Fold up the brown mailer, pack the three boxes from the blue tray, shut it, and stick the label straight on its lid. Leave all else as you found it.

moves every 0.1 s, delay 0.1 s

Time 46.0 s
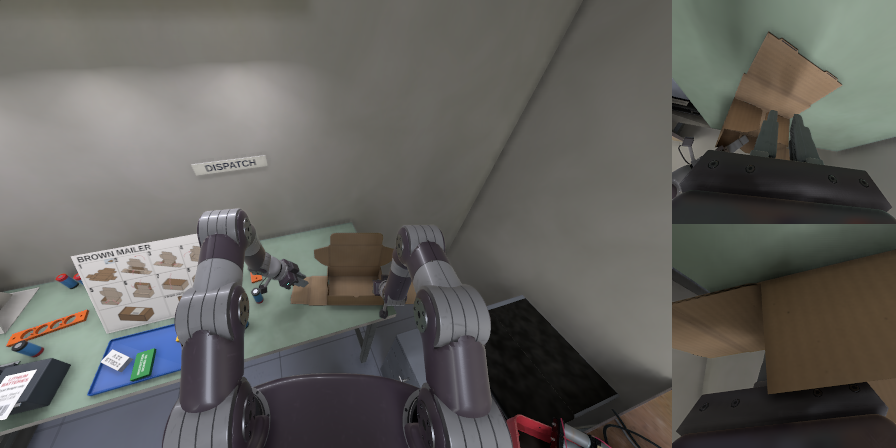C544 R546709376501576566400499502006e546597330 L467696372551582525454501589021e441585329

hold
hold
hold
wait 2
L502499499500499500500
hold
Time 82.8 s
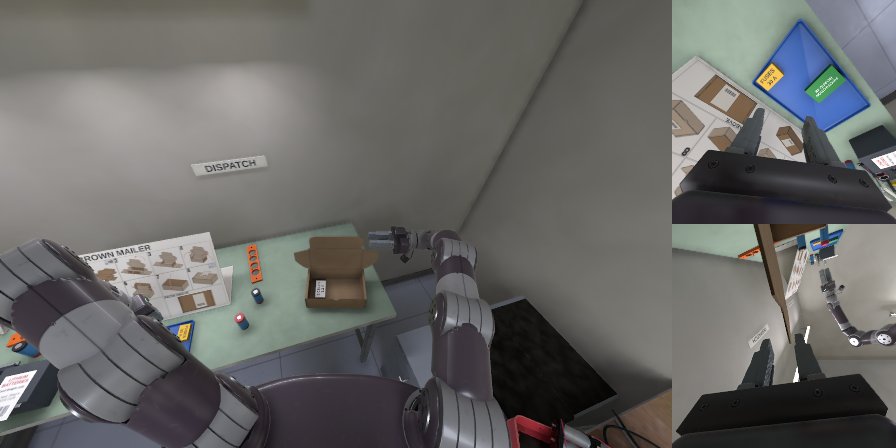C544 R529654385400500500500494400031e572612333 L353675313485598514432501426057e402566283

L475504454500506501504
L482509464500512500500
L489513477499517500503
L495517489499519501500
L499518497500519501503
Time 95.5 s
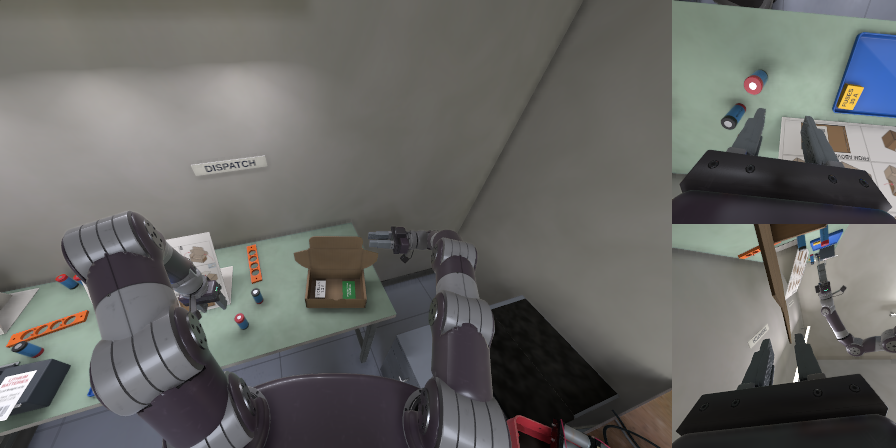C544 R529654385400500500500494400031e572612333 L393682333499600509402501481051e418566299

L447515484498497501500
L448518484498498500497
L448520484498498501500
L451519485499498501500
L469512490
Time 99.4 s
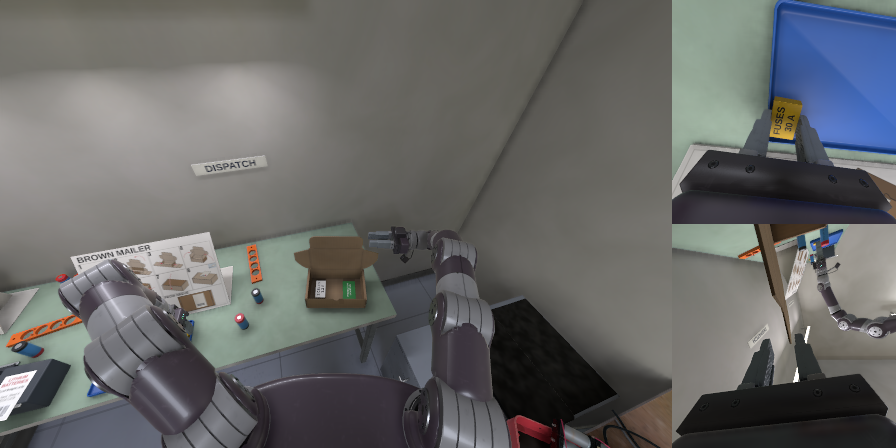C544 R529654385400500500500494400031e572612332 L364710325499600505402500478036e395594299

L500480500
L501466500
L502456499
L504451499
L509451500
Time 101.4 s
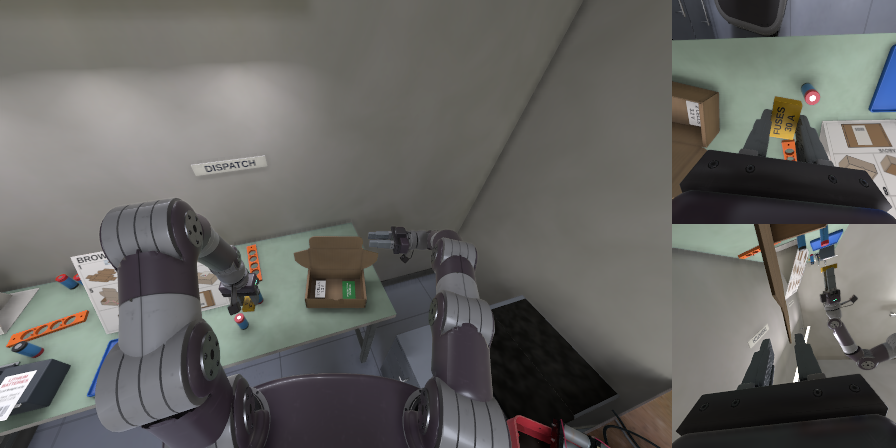C544 R529654385400500500500494400031e571612332 L435673337499600505400499494036e445556298

L554494508500503499500
L554495508500504499500
L550495508500504499500
L533496504
L513498501
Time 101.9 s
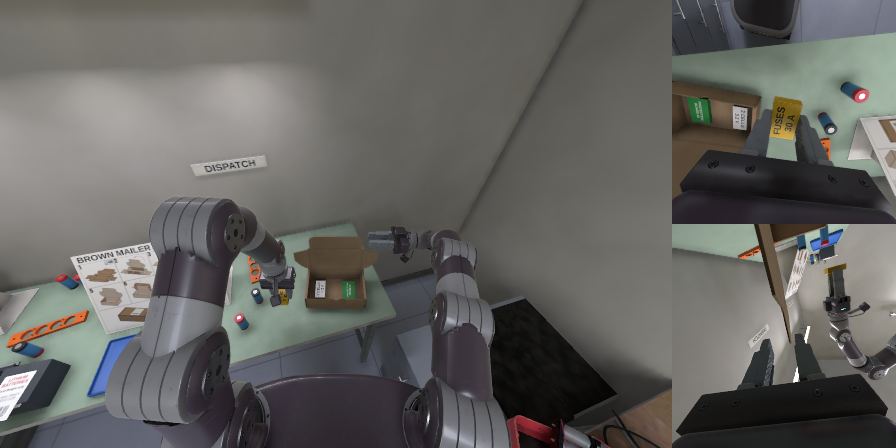C544 R529654385400500500500494400031e571612332 L461670342499600505400499500036e458555299

hold
hold
hold
hold
L516505511
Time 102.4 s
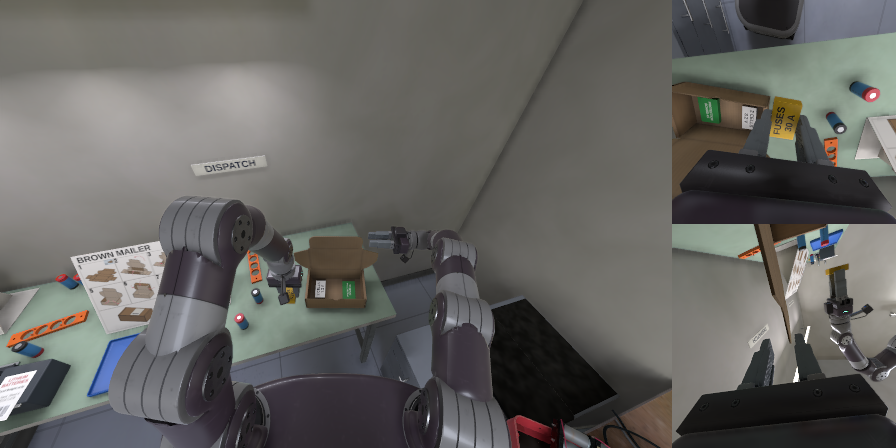C544 R529654385400500500500494400031e571612332 L463670342500600505400500500036e458555299

L531511522
L539514528
L540513529
L540513528
L539513527
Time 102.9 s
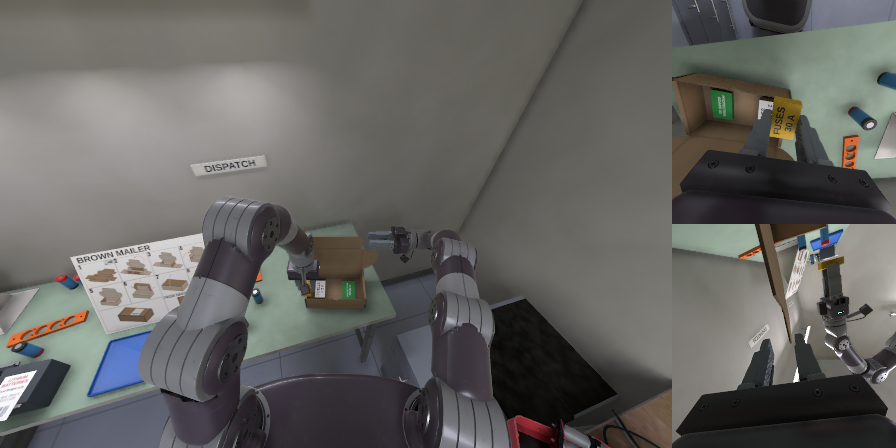C544 R529654385400500500500494400031e571612332 L479676354499600504400499500036e468566310

L538514527
L537516526
L530525521
L520533514
L509539507
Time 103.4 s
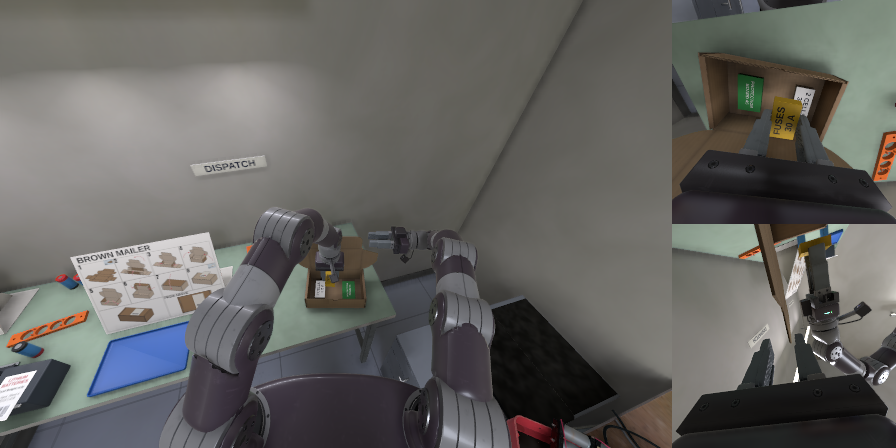C544 R529654385400500500500494400031e571612332 L497687366499600504400499500036e479581319

L502540502
L499536499
L499530499
L499525499
L499519499
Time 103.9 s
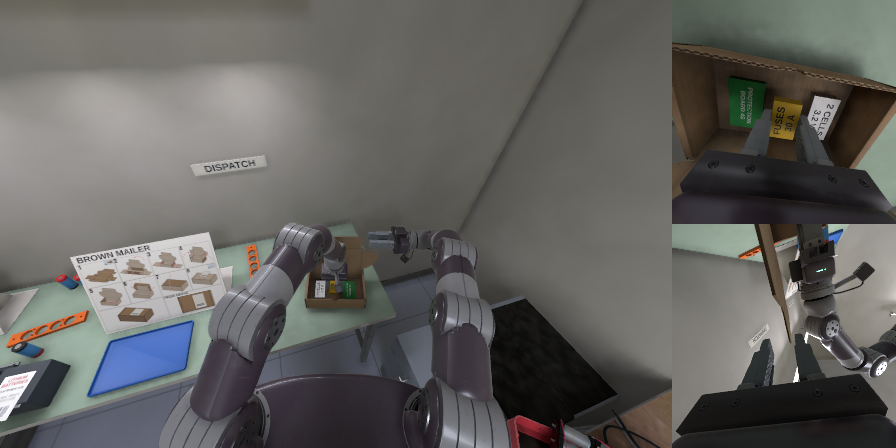C544 R529654385400500500500494400031e571612332 L498705367500600504400500500036e481595324

L499510499
L499503499501500500509
hold
hold
hold
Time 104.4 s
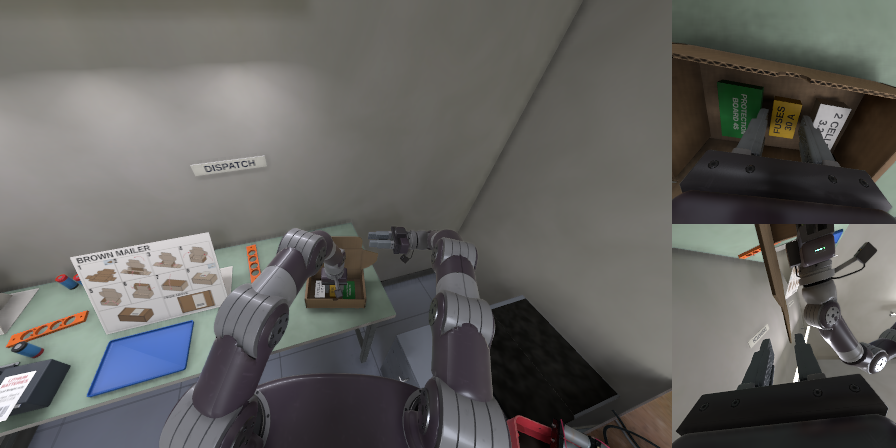C544 R529654385400500500500494400031e571612332 L498709367500600505400500500045e481597324

hold
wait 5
L499485499
L499471499
L499458499
L498453499500500500497
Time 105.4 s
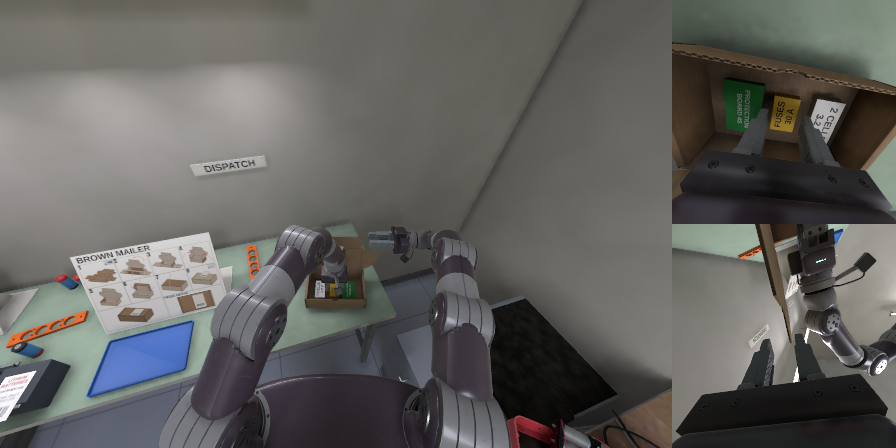C544 R529654385400500500500494400031e571612332 L498702367500600505400500500045e480589322

L495451498502500498500
L490456496506501496500
L479465495511503495497
L469472494515503495500
L462475494517503496497
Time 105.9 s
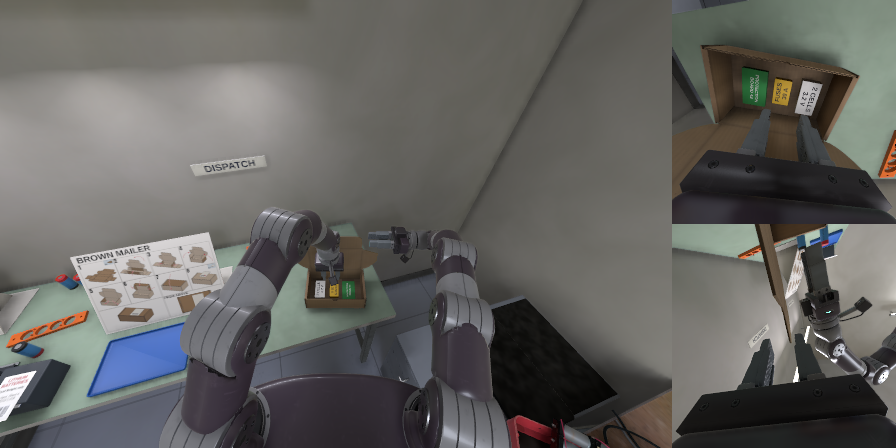C544 R529654385400500500500494400031e571612332 L492681366506598517400505503039e472569312

L460475494518502498500
L458473495518500499497
L457473495517499501500
L455472496516497502497
L453473496515496503500
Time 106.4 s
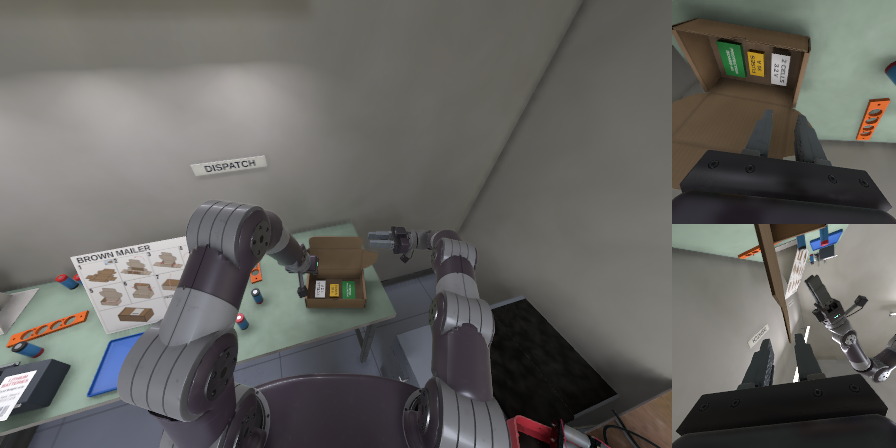C544 R529654385400500500500494400031e571612332 L472667364508588547400506506030e459557298

L453474496514496503497
L456477496513498503500
L470486502509506502500
L485495507506514500500
L495501510503518498500
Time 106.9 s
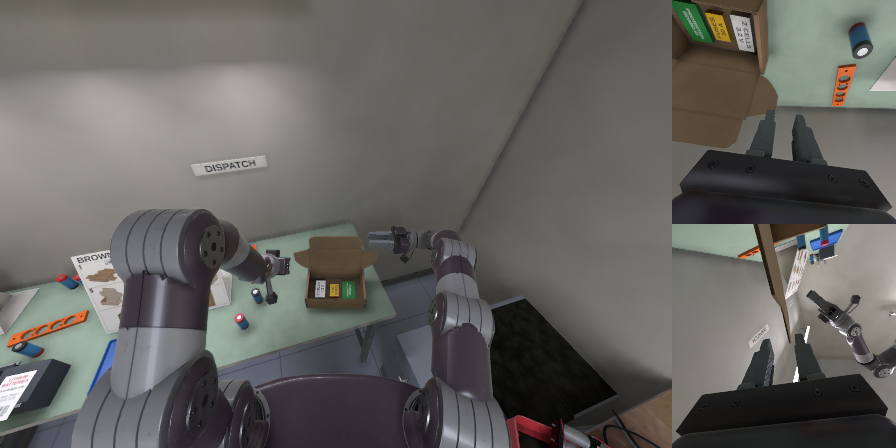C544 R529653385400500500500494400031e571612333 L453657363507576564400501510027e450553292

L499502509502518498500
L499502508502519498497
L500502507502519498500
L499502507502519498500
L499502508502519498503
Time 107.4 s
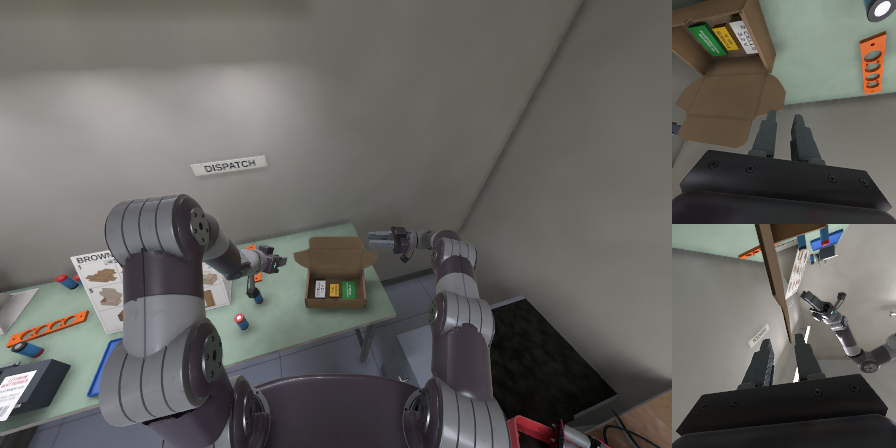C544 R529654385400500500500494400031e571612332 L452658368531573561409503542024e441556300

L499503508502519498500
L499502508502519498500
L499502507503519498500
L498502506503519498503
L498502506502519498500
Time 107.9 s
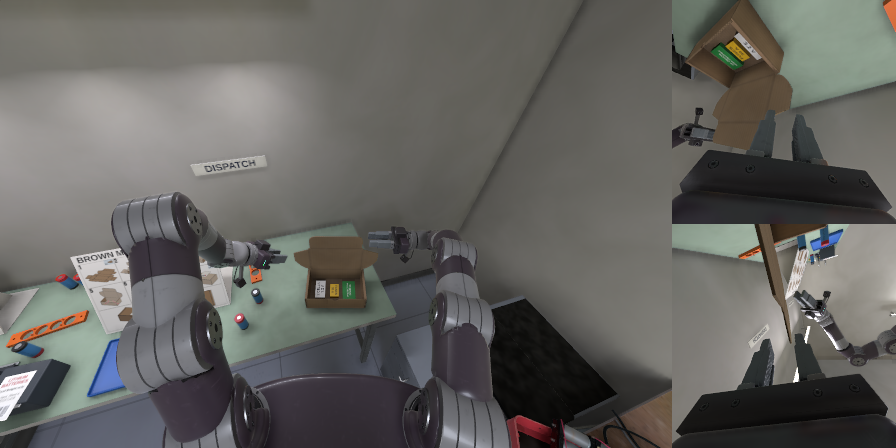C544 R529654385400500500500494400031e571612332 L451660372552570549429504570030e433562308

L498502506502519498500
L498502507502519498500
L499502507502519498500
L499503507502519498500
L500504507502519498503
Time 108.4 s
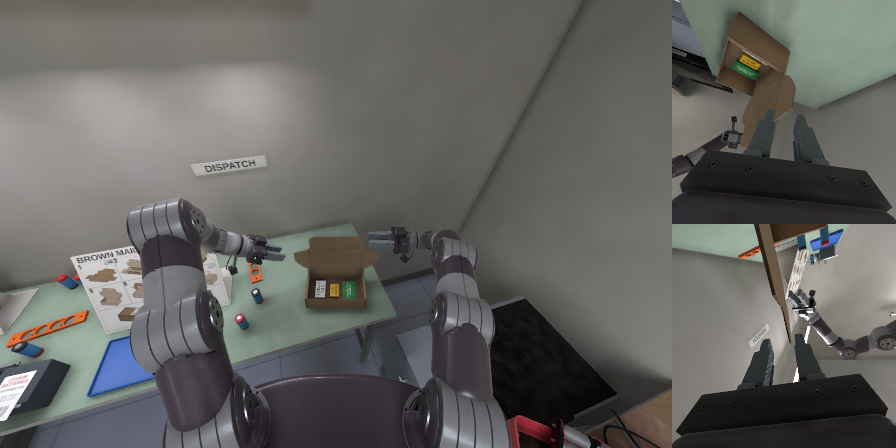C544 R529654385400500500500494400031e572612332 L451661376568567530457503590030e428572316

L502505508502519498500
L505507510502519498500
L509511512501518498500
L512513513501517499500
L509508508500511500500
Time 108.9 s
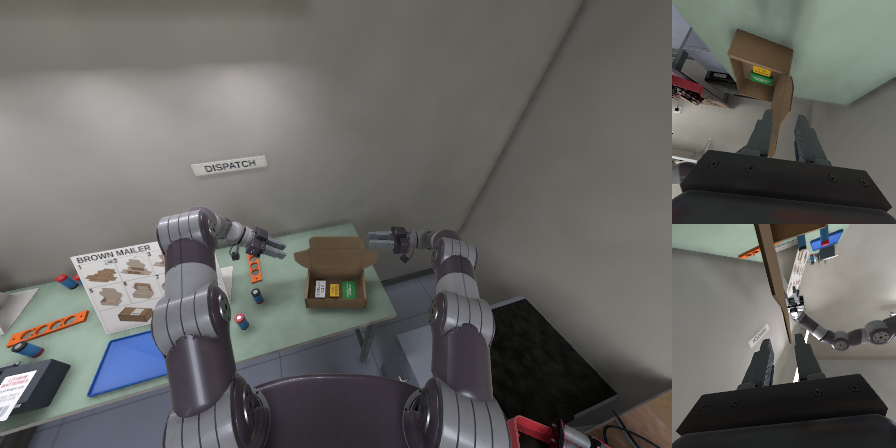C544 R529654385400500500500494400031e572612332 L453666382576564506490502599033e428589326

hold
L501499499
hold
R499499498 L501500499
R492499498502500500500 L506504499
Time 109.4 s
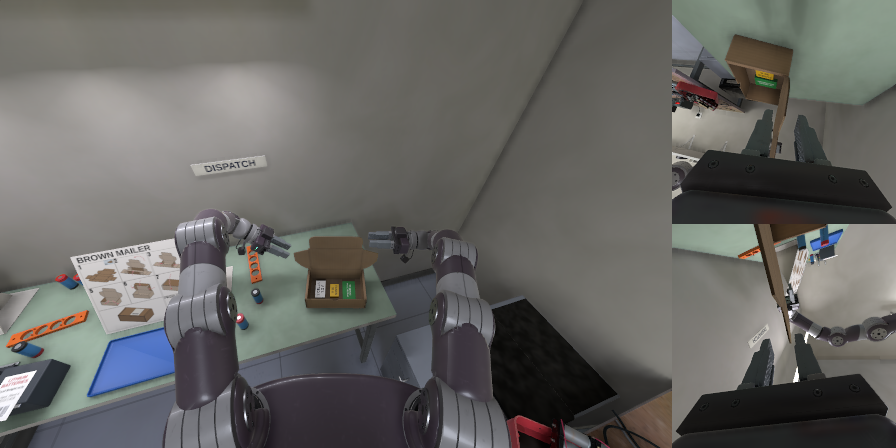C544 R529654385400500500500494400031e572612332 L455668383576564501497502600033e428592328

R485499497505500500500 L512510499
R481499496506500500500 L516513499
R481499495505500500500 L516513498501499500500
R483499496505500500500 L515513498
R486499497504500500500 L515511498500499500500
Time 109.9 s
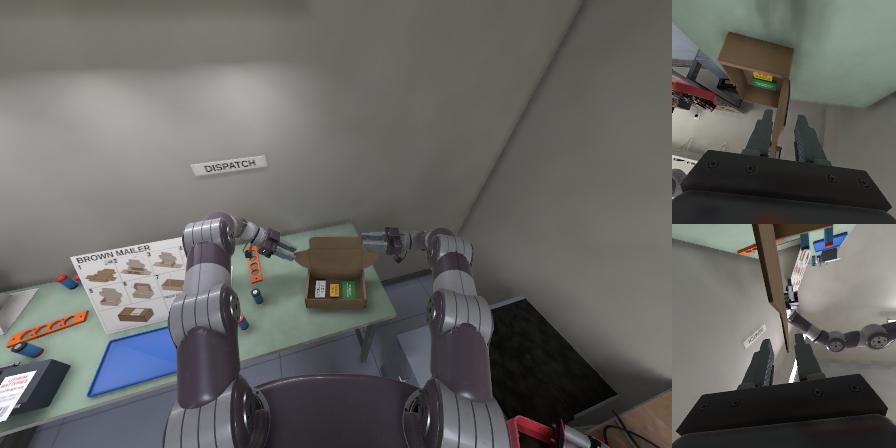C544 R521653383400500500500502400031e567608333 L461673383577564502496502600033e432594329

R492499497 L510507499
R498498498501500500500
hold
hold
hold
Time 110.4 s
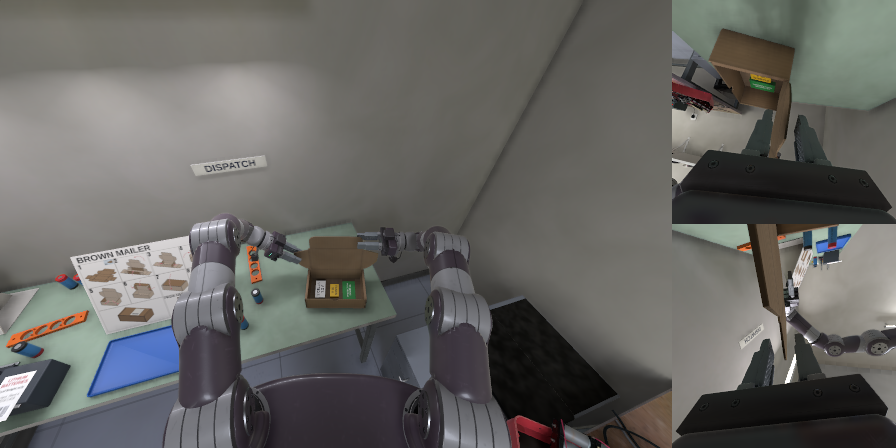C544 R519653383400500500500505400031e566607333 L464676383577564502496502600033e433595330

hold
L501499499
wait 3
R500499499500500500469 L500499499500500500468
hold
hold
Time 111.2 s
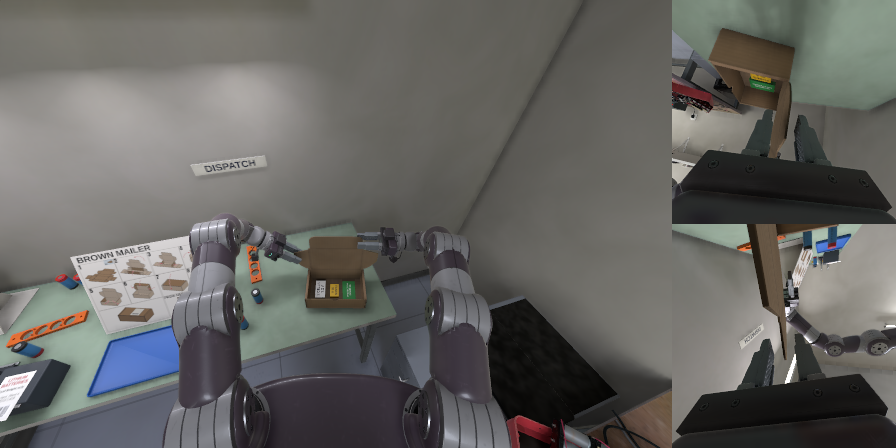C544 R519653383400500500500504400010e566608333 L465676383577564502496502600012e433595330

hold
hold
hold
R500500496509500499500
R500501491524501499500
R500503488535501499500
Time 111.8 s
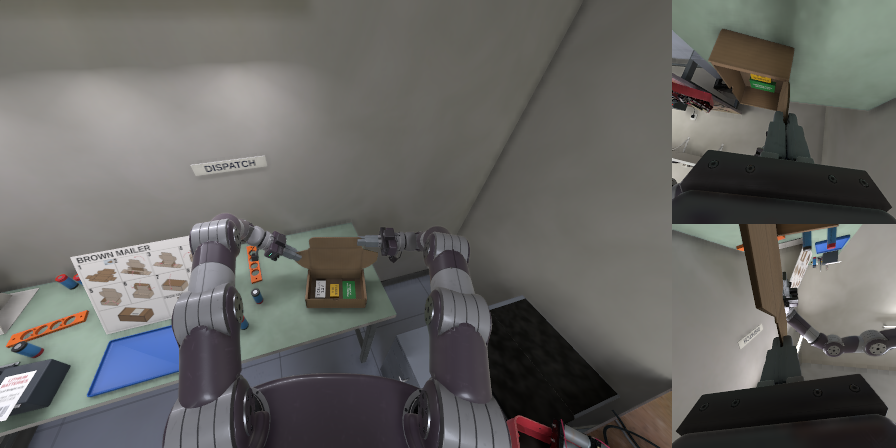C544 R519654382400499499501513401002e566607333 L465676383577564502496502600006e433595330

R500504487539501499500
R500506488540500498500
R500508489540500498500
R500509490540501498500
R500510492540501499500
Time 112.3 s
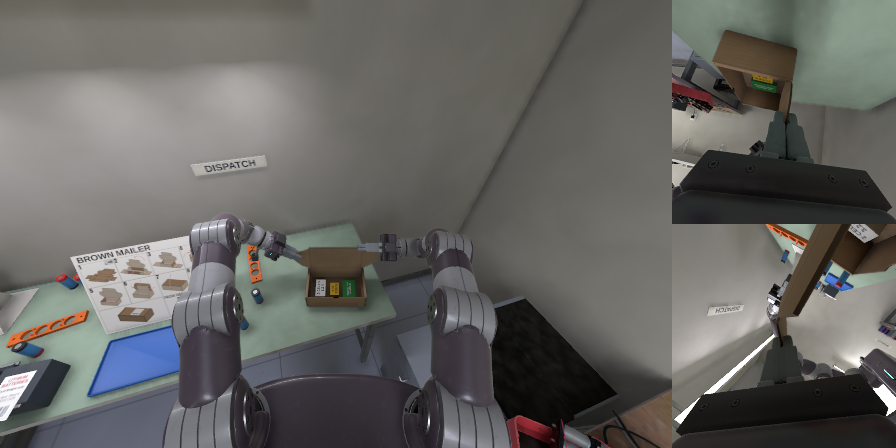C544 R519657376400499499500572431002e566606332 L464676383576565502496502600006e433595330

R500511494540501498500
R500512495540501498500
R500512497539502499500
R500513498540502499500
R500512500540502499500
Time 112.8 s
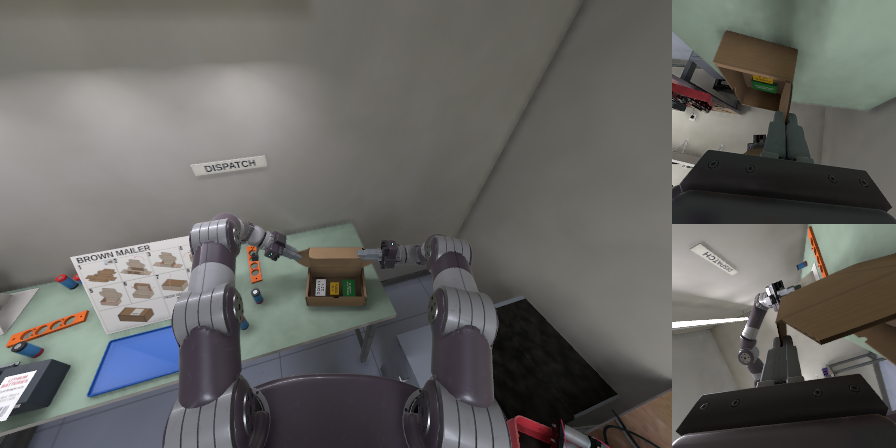C544 R519663373400499498499600493002e567611331 L465676384576565502495502600006e433595330

R500512502540502499500
R500511504539502499500
R500511506539502500500
R500510508539502500500
R500509509539502500500
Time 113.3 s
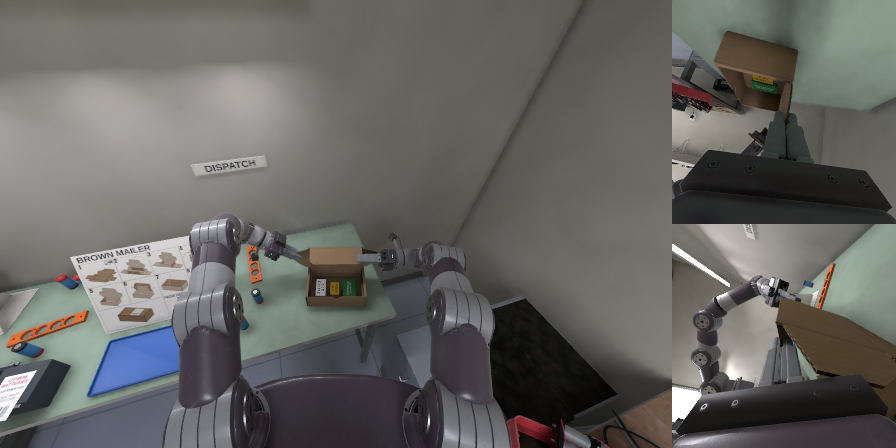C544 R519669375400500498499581558002e566620331 L465676383576565503495502600006e433595330

R500506507531502500500
R500502503516502500500
R501498498498502500512
R503494494482502501500
R511495493478501501500
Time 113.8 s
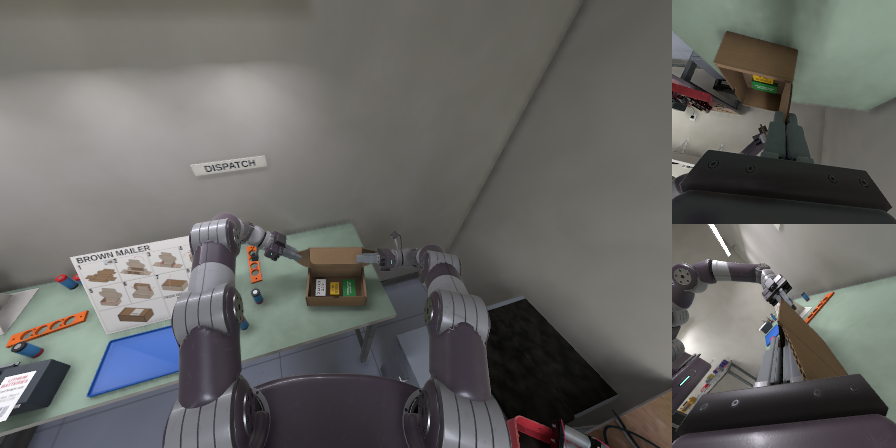C544 R519671377400500499500561579014e566621331 L465676383576565502496502600006e433595330

R524496496486500500500
R530499499485503499505
R528500501473510497500
R522499501461515495504
R520499501457516494500 L500499498
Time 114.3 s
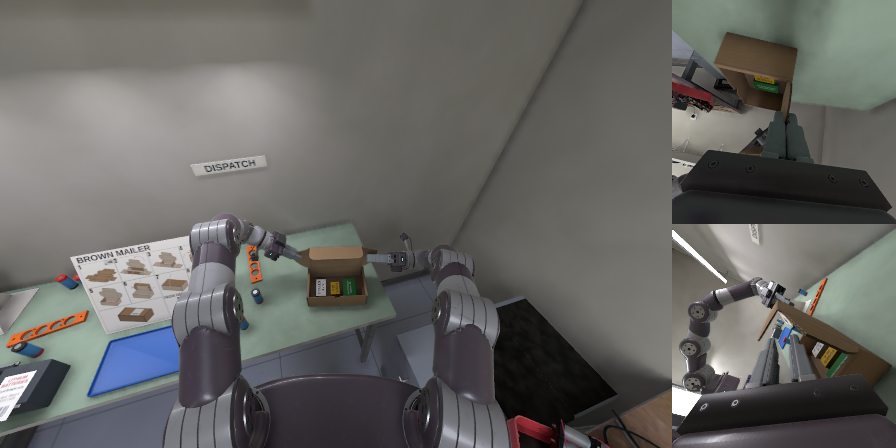C544 R530670377400504508507588547023e574615328 L464676383577564502496502600006e433595330

R521500501456516494503
R522501501456516494500
R521501501456516494503
R519500501456516494500
R515499501456516494500
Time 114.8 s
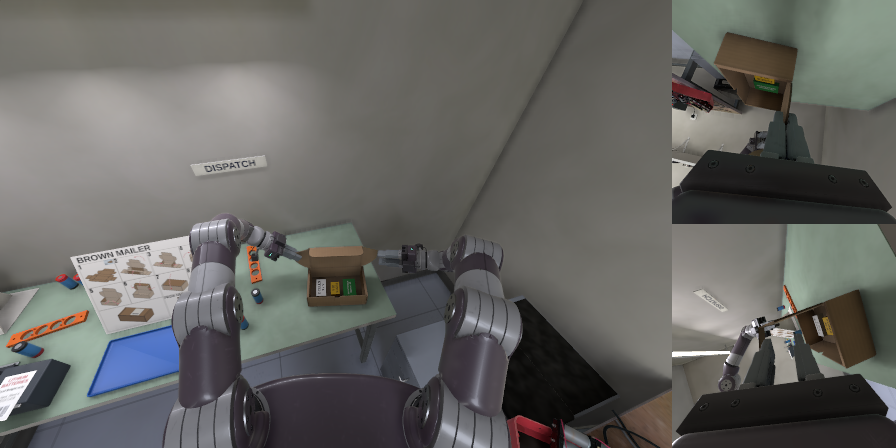C544 R541671378407529524520592466029e578598324 L464676383577564502496502600006e433595330

R510498503456516494500
R504496505456517494500
R499494506456517494500
R497493506456516495503
R496493506456516495500
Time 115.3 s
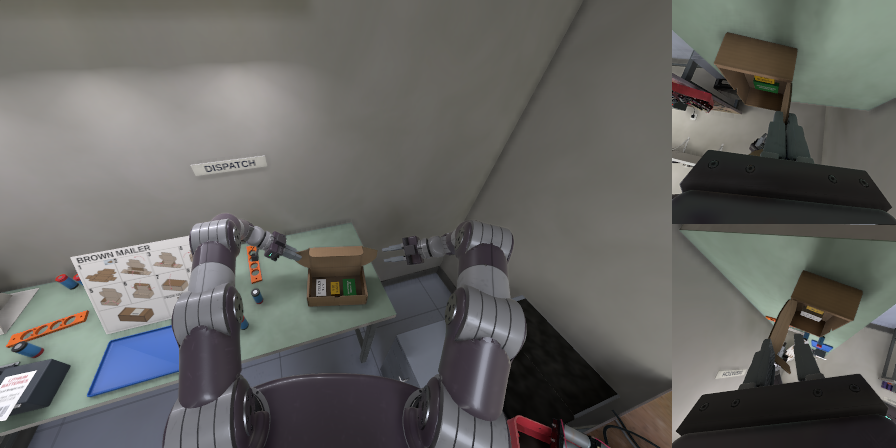C544 R545670381419556515508537408029e574589325 L465676383577564502496502600006e433595330

R497495504465513496500
R498497502482507497500
R499498500495502499500
hold
hold
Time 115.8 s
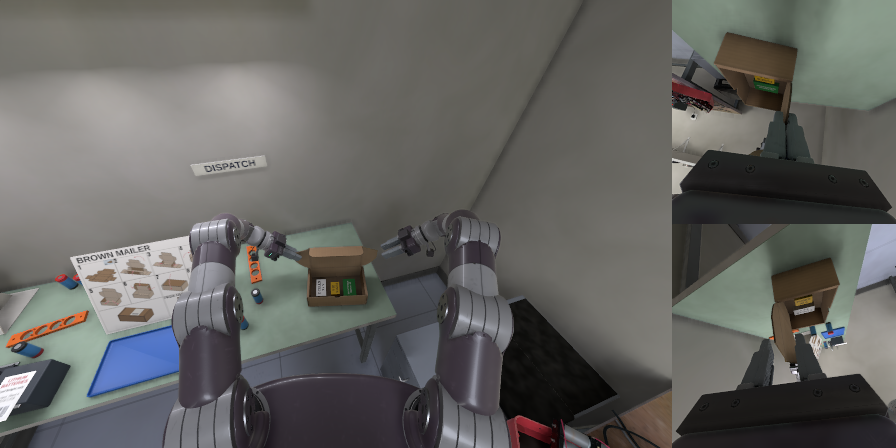C544 R544668383424565502495498400032e571590327 L465676383577564502496502600006e433595330

hold
hold
R496503505504495501500
R492508510507491501500
R487512508506492500500
R483514503
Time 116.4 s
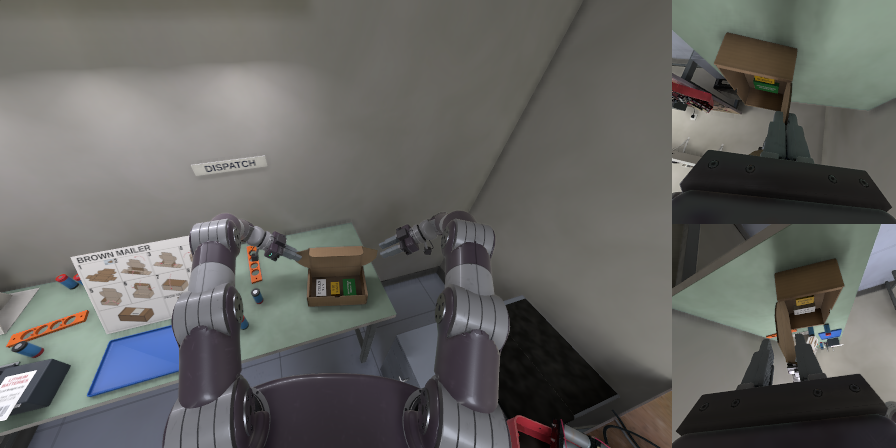C544 R541670385423564500503504400032e569596330 L465676383577564502496502600006e433595330

R481515500
R482514498
R489508498
hold
R500499499
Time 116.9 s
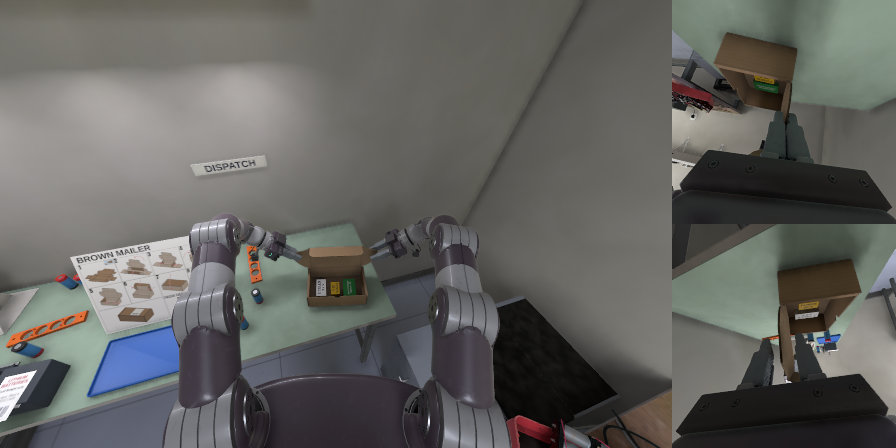C544 R534677386423564500505505400032e566599331 L465676383577564502496502600006e433595330

R500499499500500500468
hold
hold
hold
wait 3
R500499498500502500500 L500499498501498500500
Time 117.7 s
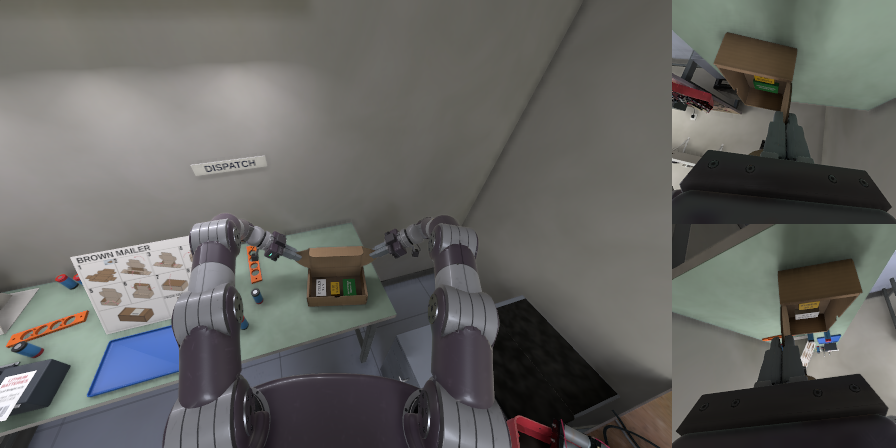C544 R534677386423564500505505400006e566599331 L465676383577564502496502600006e433595330

R500499496500510501500 L501499496503490500500
R499499493500520501500 L502499493504481499500
R499500490500525501500 L503499490504476499500
R498500489500526501500 L503499489504474500500
R497500490500525501500 L503499490502474500500
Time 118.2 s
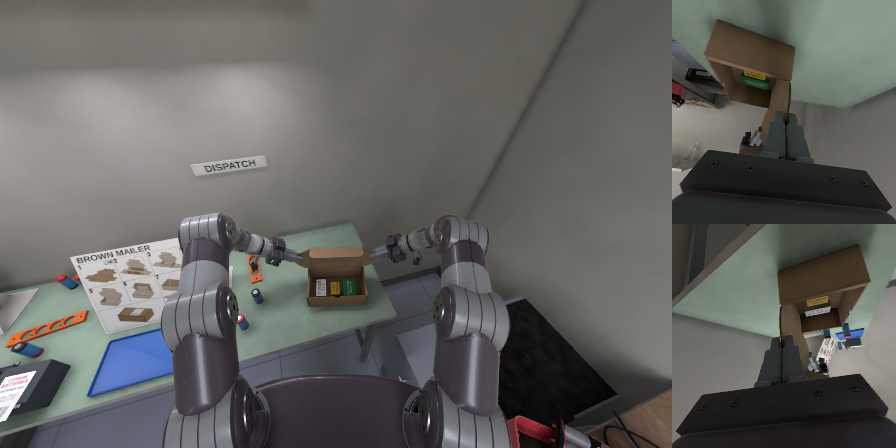C544 R534677384425563522477505403006e566587326 L465676381573563527469496595006e434583324

R496500491499526501500 L504500492500473500500
R495500492499526501500 L506500493500474499500
R494500492499526501500 L507500493500474499500
R493500492500525501500e482488493 L507500493500474499500
R493500492500525501500 L507499494500474499500
